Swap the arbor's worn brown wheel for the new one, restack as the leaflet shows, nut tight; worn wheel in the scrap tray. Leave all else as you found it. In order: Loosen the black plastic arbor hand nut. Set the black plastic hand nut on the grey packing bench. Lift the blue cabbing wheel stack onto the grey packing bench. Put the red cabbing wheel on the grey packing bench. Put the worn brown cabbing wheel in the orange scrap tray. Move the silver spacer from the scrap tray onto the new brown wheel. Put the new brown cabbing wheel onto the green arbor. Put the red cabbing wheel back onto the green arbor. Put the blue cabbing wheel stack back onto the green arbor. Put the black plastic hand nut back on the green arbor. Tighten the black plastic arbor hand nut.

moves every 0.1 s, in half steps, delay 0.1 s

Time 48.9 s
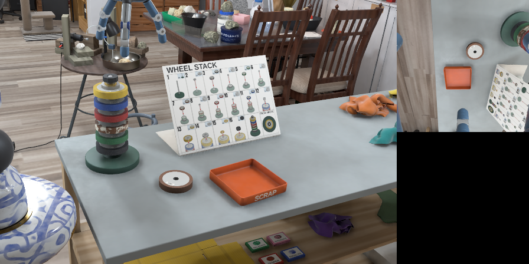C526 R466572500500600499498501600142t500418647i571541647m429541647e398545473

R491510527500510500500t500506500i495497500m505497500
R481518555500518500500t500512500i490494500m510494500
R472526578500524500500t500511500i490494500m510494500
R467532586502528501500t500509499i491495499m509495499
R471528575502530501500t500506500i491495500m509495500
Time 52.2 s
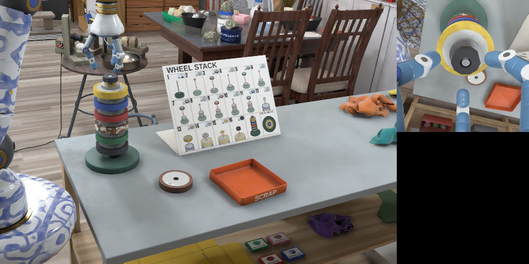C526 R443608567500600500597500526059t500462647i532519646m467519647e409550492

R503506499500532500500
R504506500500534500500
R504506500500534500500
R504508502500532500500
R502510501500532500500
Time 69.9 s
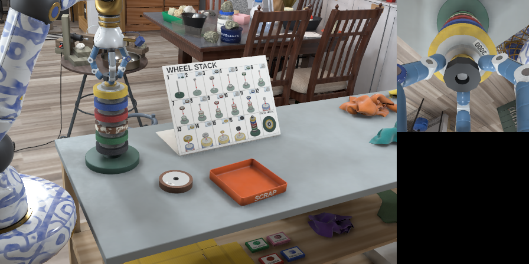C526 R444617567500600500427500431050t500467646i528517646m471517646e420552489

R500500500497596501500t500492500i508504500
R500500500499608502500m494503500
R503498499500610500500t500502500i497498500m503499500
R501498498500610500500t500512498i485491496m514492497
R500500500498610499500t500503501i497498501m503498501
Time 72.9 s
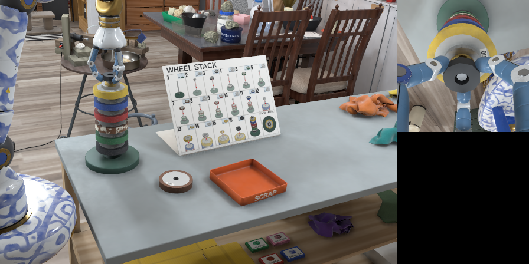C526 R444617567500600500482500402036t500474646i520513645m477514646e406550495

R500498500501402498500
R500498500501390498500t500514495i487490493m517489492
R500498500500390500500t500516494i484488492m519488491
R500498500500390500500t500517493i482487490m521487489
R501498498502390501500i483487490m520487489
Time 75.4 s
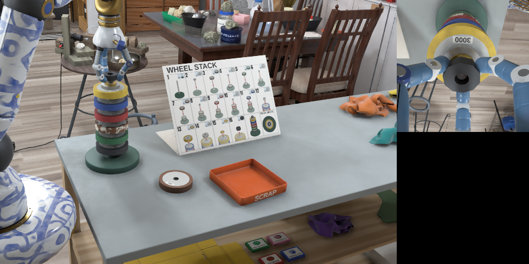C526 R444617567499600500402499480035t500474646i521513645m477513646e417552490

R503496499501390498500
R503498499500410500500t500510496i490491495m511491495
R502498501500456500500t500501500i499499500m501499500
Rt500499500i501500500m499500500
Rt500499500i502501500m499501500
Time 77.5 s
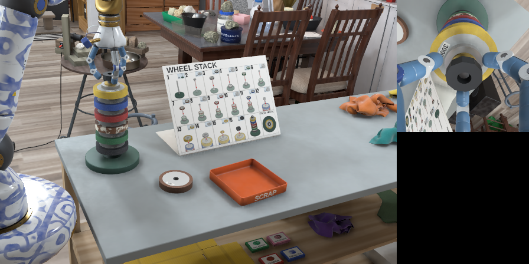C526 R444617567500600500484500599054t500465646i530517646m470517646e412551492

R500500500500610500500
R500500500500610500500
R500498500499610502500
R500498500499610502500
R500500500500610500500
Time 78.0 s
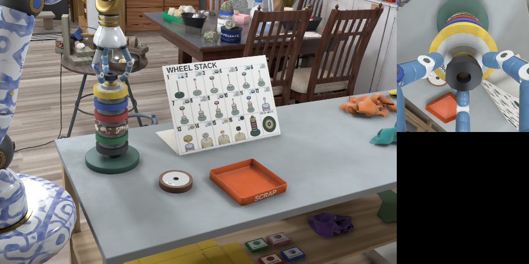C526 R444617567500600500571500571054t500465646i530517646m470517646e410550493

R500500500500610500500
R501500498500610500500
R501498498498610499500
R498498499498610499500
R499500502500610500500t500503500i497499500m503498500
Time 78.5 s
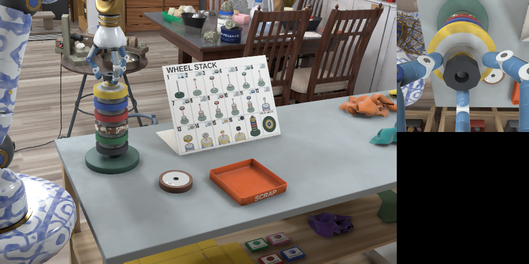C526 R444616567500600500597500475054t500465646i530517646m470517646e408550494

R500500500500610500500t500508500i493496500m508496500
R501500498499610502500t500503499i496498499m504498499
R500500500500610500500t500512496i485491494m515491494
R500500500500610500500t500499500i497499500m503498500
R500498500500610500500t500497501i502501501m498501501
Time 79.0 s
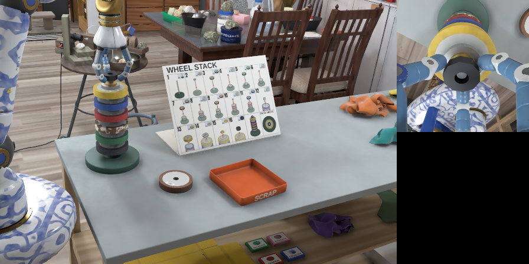C526 R444617567500600500517500401038t500472645i523512645m477514645e407550494

R500498500500600500500t500507498i490496497m510493496
R500500500500560500500t500519493i477488489m523486488
R500500500500510500500t500525488i470483481m531480480
R502500501500452500500t500523489i472484482
R500498500500408500500t500522490i473484483m528481482
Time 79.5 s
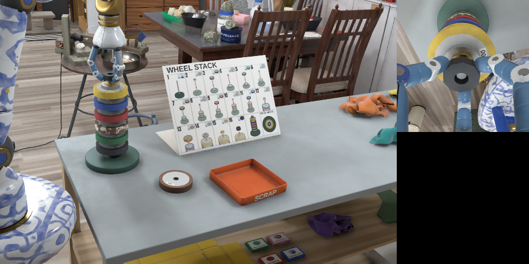C526 R444617567500600500477500403035t500474645i520512645m479515645e406550494

R500498500500392500500t500521490i475484484
R500498500500390500500m527482483
R498498499501390498500t500521491i475485485
R498498499503388499500
R498496499500388500500
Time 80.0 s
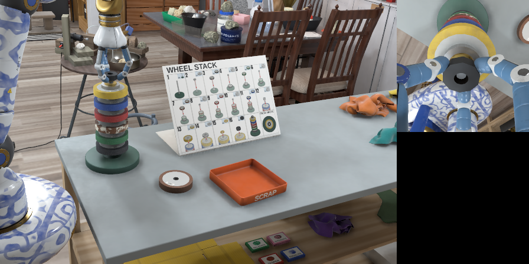C526 R444617567501600500570500429035t500474645i521512645m479514645e408550494

R499496497500390500500
R499498497500390500500t500520491i475486485m525483484
R499496497500390500500
R499496497500390500500i476486485m524483485
R500496496503390499500
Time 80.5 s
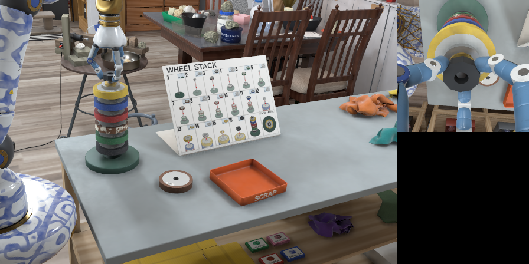C526 R444616567500600500597500525035t500473645i521512645m479514645e410550493

R500496496503390499500i476486486
R500496496500390500500
R502496496500388500500
R503496495500388500500
R503496495501390498500
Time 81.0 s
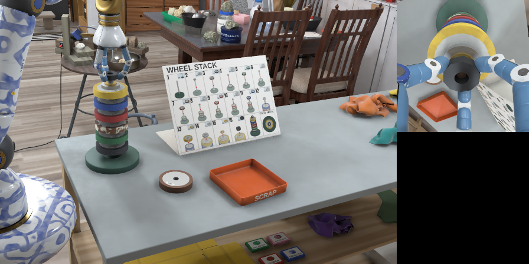C526 R444616567500600500526500597035t500473645i521512645m479515645e412551492

R503496495501390498500
R505494496500390500500
R504494497500390500500t500518491
R504494497502390501500
R504494497503390499500
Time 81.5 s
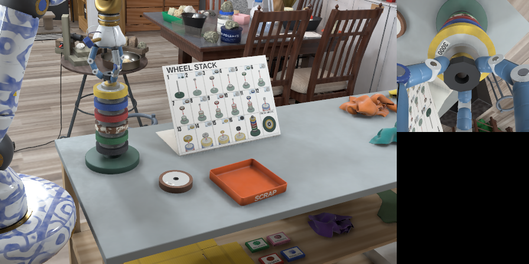C526 R444616567500600500430500571035t500474645i521512645m479515645e414551491

R504494497501390498500
R505494498501390498500t500519492i475485485
R504494500500390500500i475484484m525482484
R503494499501390498500
R503496499503390499500
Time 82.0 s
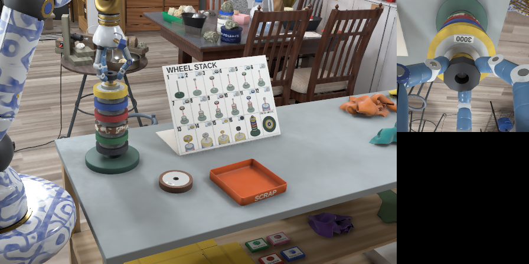C526 R444616567500600499403500475035t500474645i521512645m479515645e417552490

R503498499500400500500
R503498499500440500500t500520491i476486485
hold
hold
hold
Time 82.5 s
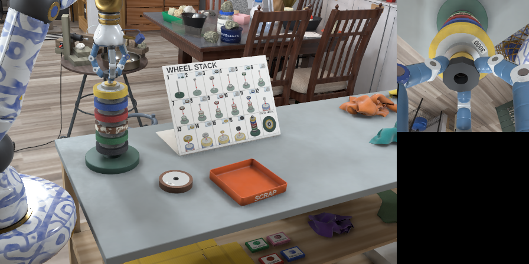C526 R444615567500600500432500426035t500473645i521512645m479514645e419552489

R501476498500502500500
R503456490500504500500
R510458463500510500500
R517476437500514500500
R519512424500516500500
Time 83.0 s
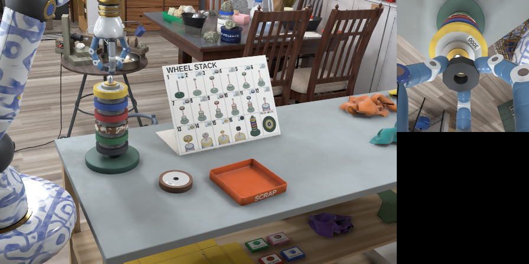C526 R446608559500600500428500431035t500473645i520512645m479514645e414549484

R519546424500518500500
R518570435498516499500
R515582445498514499500
R513590453500516500500
R510592458500516500500
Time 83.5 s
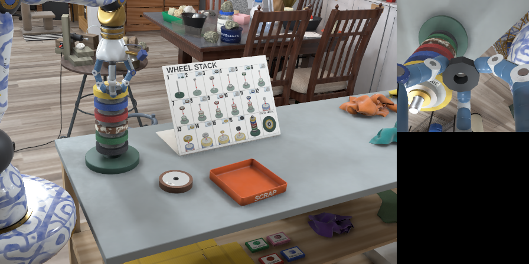C526 R450625543500600500419500441035t500473645i520512645m479514645e403546478

R509594464498516499500
R510594467498518499500
R507594468500520500500
R507596468501520498500
R508596471501522498500
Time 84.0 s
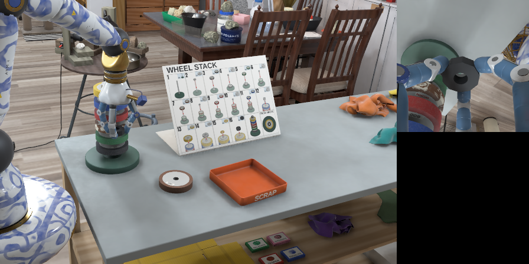C526 R453654533499600500409499458035t500473645i520512645m479514645e411548478

R507596472500520500500
R506596476501514498500
R506592480501510498500
R503572486
R501550494499504497500
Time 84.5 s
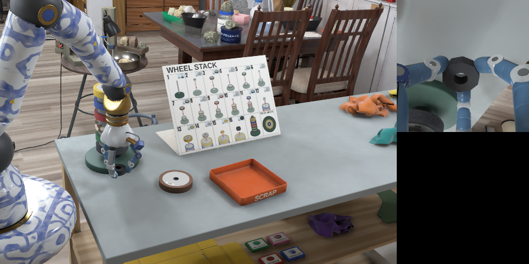C526 R454677527499600500405499469035t500473645i520512645m479514645e427554482

R501534498
R500526500t500516493i482489490m520486489
R500514500t500505498i494496497m507495497
R500502500500498500500t500499500i501500500m499500500
Rt500499500i501501500m499501500
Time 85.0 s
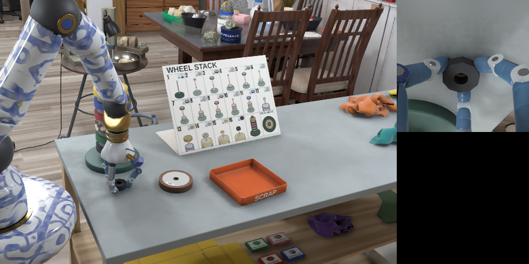C526 R454684527500600500405500470036t500472645i521512645m478514646e431556484

R500502500500502500500t500499500i501501500m499501500
R500502500500502500500t500498500i501501500m498501500
Rt500494500i506503500m493503500
Rt500491501i509505501m489504501
Rt500490501i508505501m488505501
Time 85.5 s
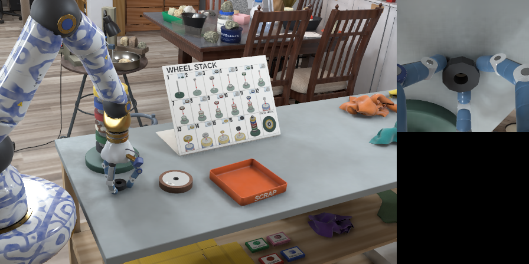C526 R454685527500600500404500470049t500466645i527515645m473517645e431556485

Rt500491501m489504501
R500494500t500491501i504503501m490504501
R499468502t500487501i508505501m487506501
R496438503t500496500i506503500m496503500
R489412508t500496500i508505500m496503500
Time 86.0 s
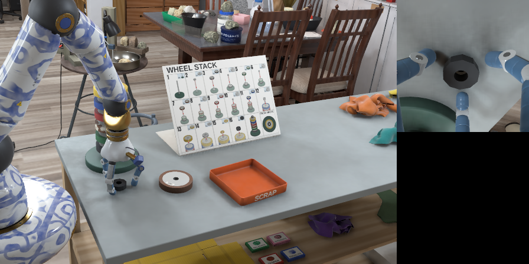C526 R454680527500600500404500470075t500452647i536521647m458523647e426553482

R486398515t500493500i511506500m495504500
R482392518t500487500i514508500m490506500
R479392519t500484500i516509500m486508500
R478394520t500484500i515509500m486508500
R478394525t500490500
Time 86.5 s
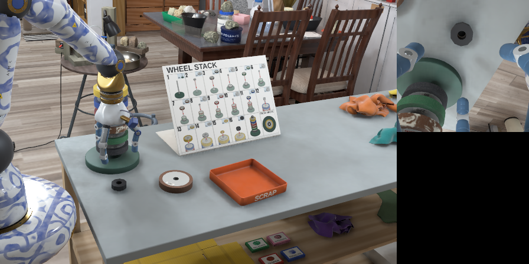C526 R449649532501600500404501471113t500434647i556532647m445532647e403546478

R481394528
R481396533
R483400543
R486404554
R492414568
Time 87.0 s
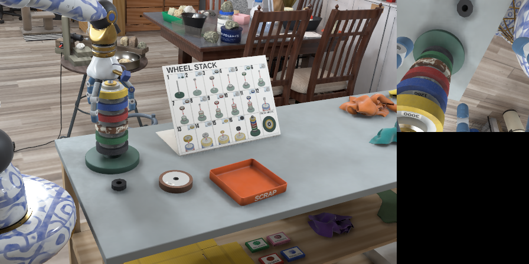C526 R445624540501600500404501471124t500430647i561535647m440535647e395546478

R496428579499498502500
R498458591
R499486598
R501516577
R499536547502500501500
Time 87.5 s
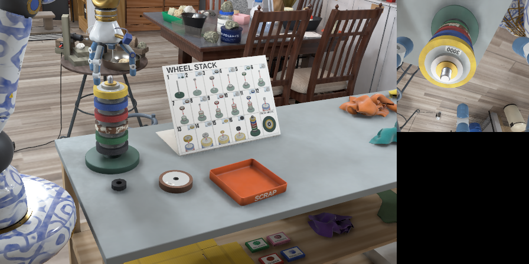C526 R444612563500600499405500470124t500430647i561535647m440535647e418551488

R499526520
R499510506
hold
hold
R502518501
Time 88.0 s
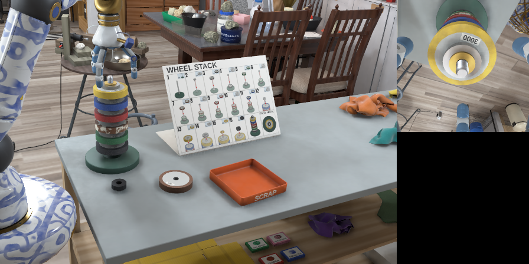C526 R444616567500600500405500470124t500430647i561535647m440535647e420552490

R502540501
R503548499
R501546498
R500546500
R500546500t500504500i498499500m502499500
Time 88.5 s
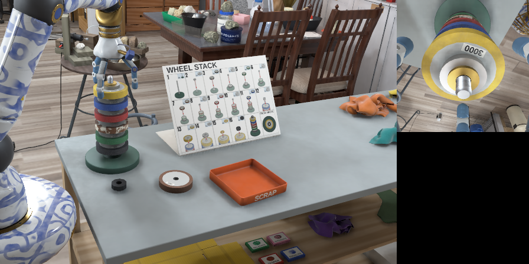C526 R444627567500600499405500470124t500430647i561535647m440535647e422553490

R500540500t500510500i494496500m506496500
R498532499t500512500i491494500m510495500
R498520499i490494500m510495500
Rt500505500i490495500m510495500
Rt500503500i496498500m503498500
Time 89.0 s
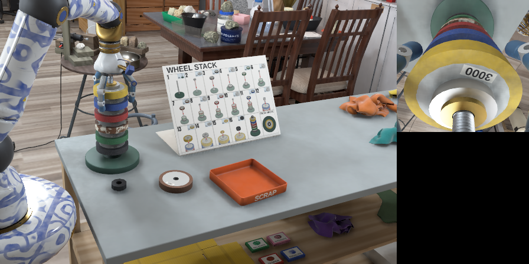C526 R444636567500600500405500470101t500442647i551529647m450529647e423554491

Rt500504500i496498500m504498500
Rt500499500i494497500m506497500
Rt500510500i480488498m520488498
Rt500522498i466481492m533481492
R502496501t500527496i463479489m537479489
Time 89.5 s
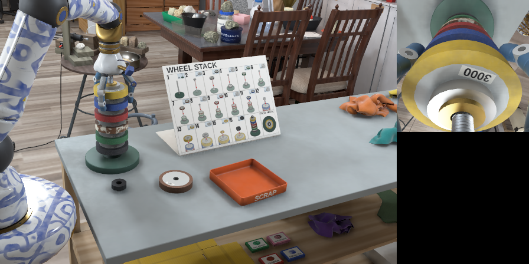C526 R444636567500600500405500470093t500444647i547526647m453526647e423554491

R502476501t500525496i464481490m535481490
R502454501t500522497i467482492m533482492
R500434500t500518499i470484494m529484494
R500426500t500516499i473485495m527485495
R500424500t500514500i475487496m525487496
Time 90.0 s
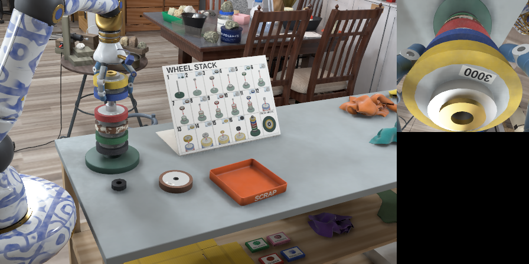C526 R444624567500600500405500470093t500444647i547526647m454526647e421553490

R502426501t500514499i476487496m524487496
R502436501t500514499i476488496m523488496
R500450500t500515499i475487496m524487496
R500470500
hold
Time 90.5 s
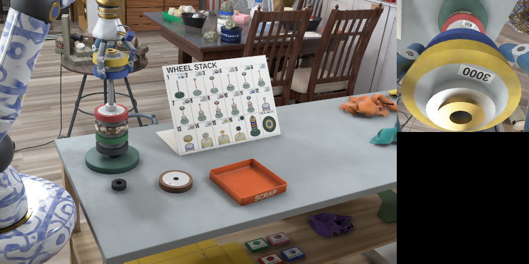C526 R444610567500600500405500470093t500444647i547526647m453526647e419552490

R500490500
hold
hold
R512490472500504500500
R525486443500508500500
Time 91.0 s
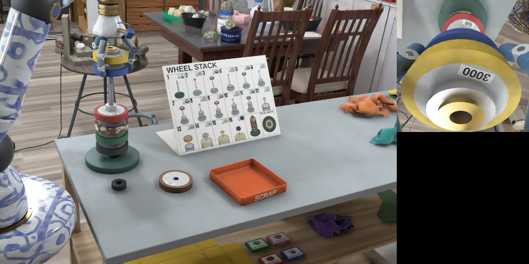C526 R445609566500600500404500471093t500444647i547526647m453526647e419552489

R535490419500510500500
R540502408500512500500
R538522407500518500500
R532542411500520500500
R528556418498520499500
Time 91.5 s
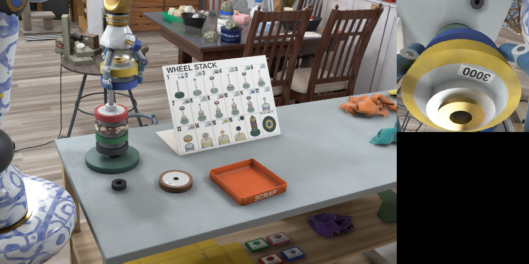C526 R455614542499600501401500485093t500444647i547526647m453526647e404546478

R526566423498518499500
R524570427498514499500
R524570427498514499500
R521570428498516499500
R521572428498516499500
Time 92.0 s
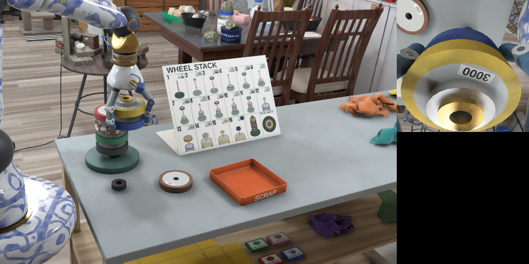C526 R462637520499600500400499501093t500444647i547526647m453526647e399546476

R523572429499518497500
R522572430501518498500
R520574430500518500500
R520574430498520499500
R521576432498522499500m525488496
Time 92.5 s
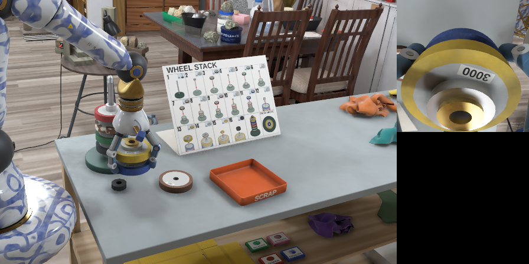C526 R467656502499600500401499517093t500444647i547526647m453526647e408547473

R519576436499522497500
R518580439499516497500
R516580447498508499500
R511566465498506499500
R506550480
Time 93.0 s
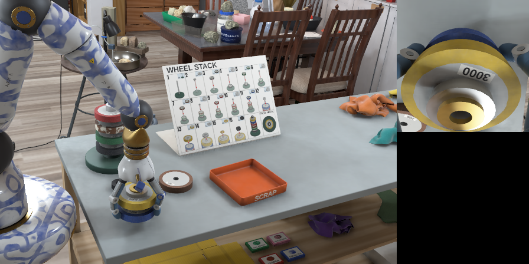C526 R471680487499600500405499530093t500444647i547526647m454526647e425552467

R501534494
R501526498t500512500i480491498m519491498
R500514500t500504500i493497500m507497500
Rt500499500i501500500m499500500
Rt500499500i501500500m499500500
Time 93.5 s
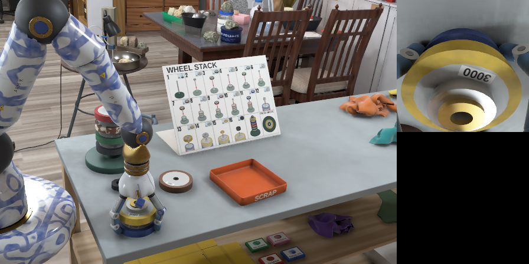C526 R472684486500600500405500530096t500442647i549527647m452527647e430554467

Rt500498500i501501500m499501500
Rt500498500i502501500m498501500
Rt500494500i505503500m494504500
Rt500490500i511508500m487508500
R500500500t500487500i518512499m481512499
Rt500484500i522515498m477514497
Rt500487500i517511498m485509498
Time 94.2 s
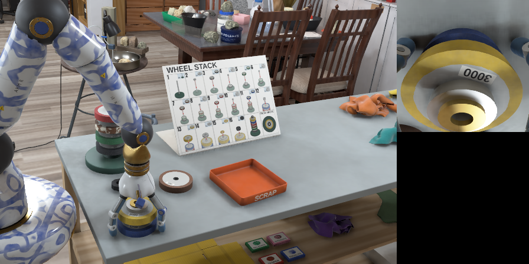C526 R472685486500600500405500530136t500426647i567539646m433539646e430555467

R500500500i505503500m495503500
Rt500496499i498498501m502499501
hold
R500494500i498499501m502499501
R500470500
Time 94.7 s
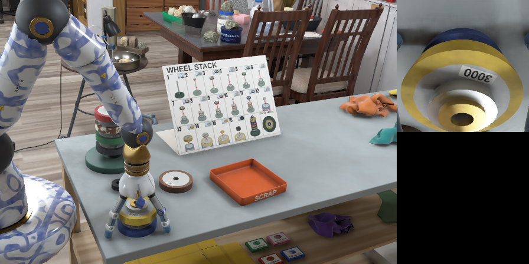C526 R472684486500600500405500530142t500417646i572541646m428541646e430554467

R500442500t500501500
R498422504501500498500
R497412510503496499500
R491414531506490496500
R483420554508486493500
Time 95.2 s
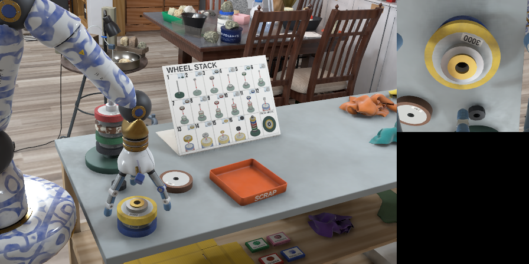C526 R471664489502600502404502527142t500418646i571541647m429541647e411548469

R480428570508486493500
R477436580507488495500
R477442585509488496500
R476446587512484495500
R476448587512484495500
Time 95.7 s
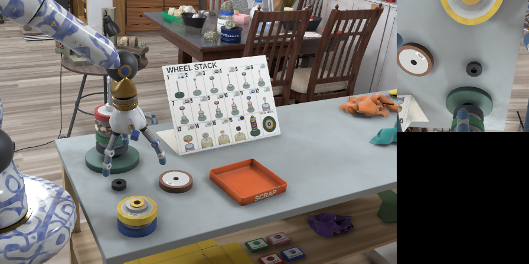C526 R465647511509599510401507515142t500418646i571541647m429541647e394545476

R473450587512486495500
R466454588513484493500
R456460585513484493500
R442468578512484495500e450504510
R428478571511486497500
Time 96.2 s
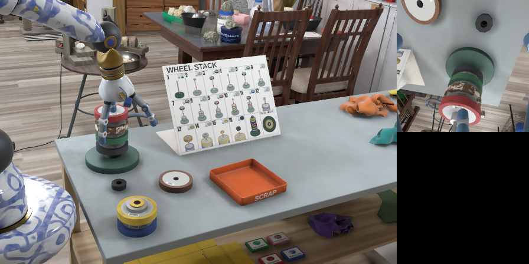C526 R454635534513597520401513502142t500418646i571541647m429541647e383546478

R418492564513484496500
R418504555514482494500
R438516547511486497500
R463522542507492499500
R484514528
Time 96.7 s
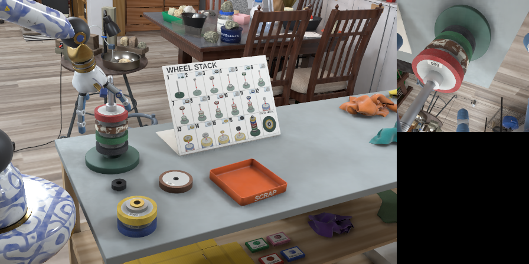C526 R437637549514594531402517491142t500418646i571541647m429541647e373547478

hold
hold
hold
hold
hold
R506516514
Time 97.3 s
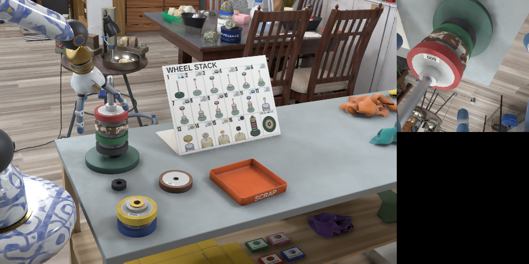C526 R436637550513594531402517491142t500418646i571541647m429541647e374547477

R510532530
R514536534
R513532531500500500500t500503500i498498500m503498500
R511528531t500509500i493495500m507496500
R510524528t500512500i490494500m510494500
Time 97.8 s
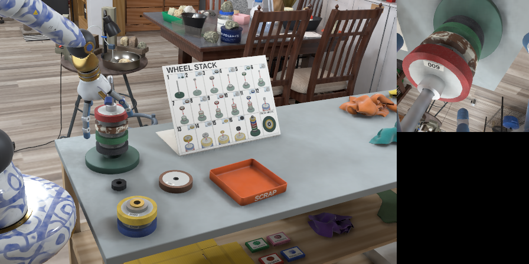C526 R439646558513594531402517491140t500422647i568539647m432539647e395546479

R507514517t500511500i491495499m509495499e563506492
R501504507t500508500i491495499m509495499e525504495
Rt500505500i491495500m509495500
Rt500499500i496498500m505497500
Rt500493500i499500500m501499500
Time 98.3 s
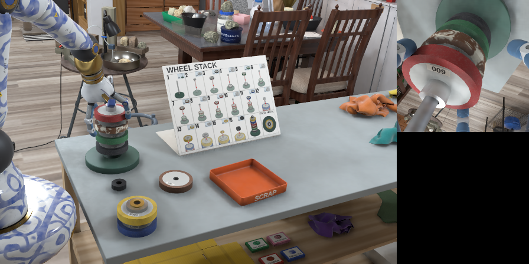C526 R440648560513594531402517491113t500432647i554531647m445532646e403546477

Rt500507502i487493501m514492501
Rt500521502i472484498m529483498
Rt500531500i463478493m539478493
Rt500525500i476486495m531479495
R500498496t500527498i490494497m527476494
